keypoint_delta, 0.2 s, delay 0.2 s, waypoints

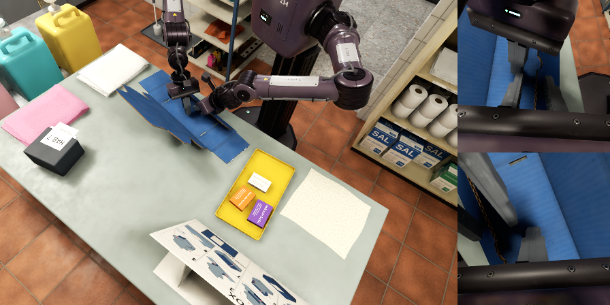R -80 872 720, 17 92 -35, -89 -1 -46, 0. L -31 829 716, -47 76 44, 71 3 71, 30. Base. Camera 1749, 8 85 53, 100 -9 0

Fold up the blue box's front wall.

R501516502500500500500500501 L519493505502501502495500494 B500500500
